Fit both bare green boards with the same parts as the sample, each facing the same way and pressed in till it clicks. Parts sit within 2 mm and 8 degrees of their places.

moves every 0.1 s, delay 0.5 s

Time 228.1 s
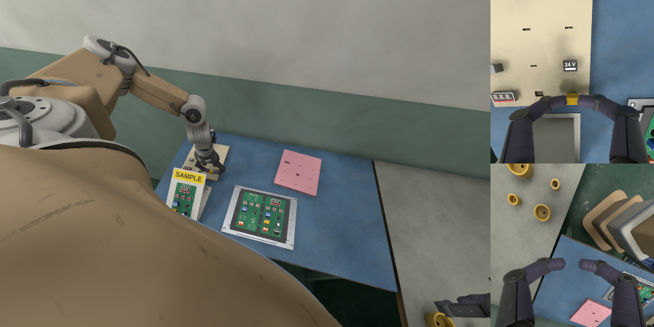C555 R606614243500600500401500486018t500482630i500517631e627522200 L465655347500600500598500479012t500515629i500486630e425548345 E540555

L547498451e562510502
L540498441500501500500e563511496
L529499437
L518499439
L510503448
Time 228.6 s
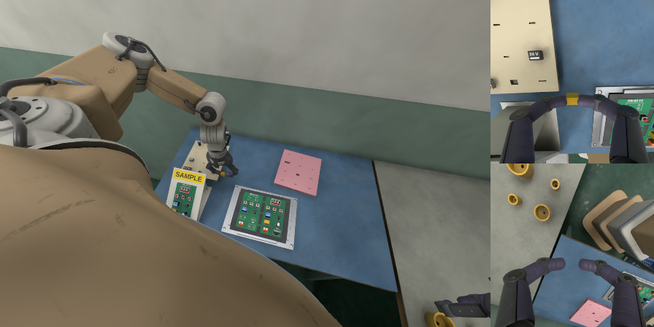C555 R606614243500600500401500486018t500482630i500517631e627522200 L483651336500600500597500478012t500515629i500486630e441549349 E540555

L503511465
L499515480499501500500
L498514493
L499509499500500499500
hold
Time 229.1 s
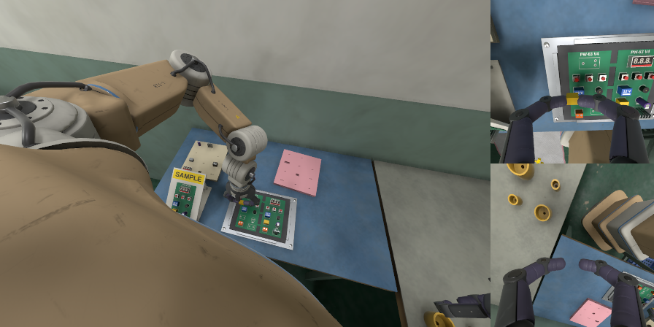C555 R605615243500600500401500486018t500482630i500517631e626522200 L497651306500600501597500477012t500515629i500486630e470557344 E540555

hold
hold
hold
hold
hold
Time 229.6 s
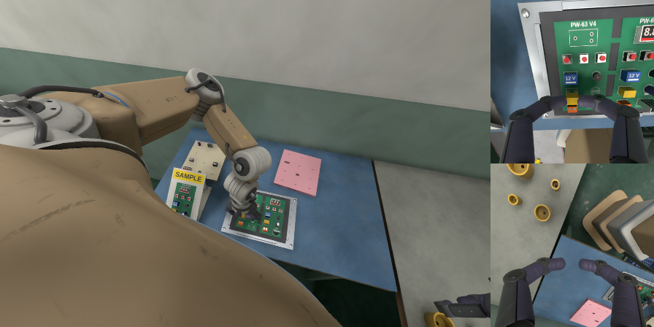C555 R605614243499600500401499486018t500482630i500517631e626522200 L498658301500600500597500476012t500515629i500486630e472563341 E540555

hold
hold
L498499500
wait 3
L499501500500499500500
L498502500
L498502500
L499502500
L499503500
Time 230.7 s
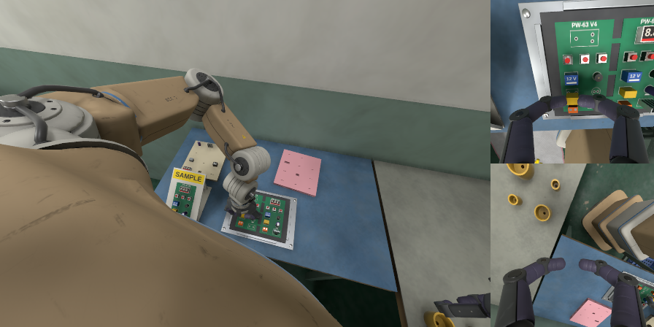C555 R605615243499600500401499486018t500482630i500517631e626522200 L497658301500600500597500476012t500515629i500486630e472563341 E540555

L499503500
hold
hold
L499502500
L499505500
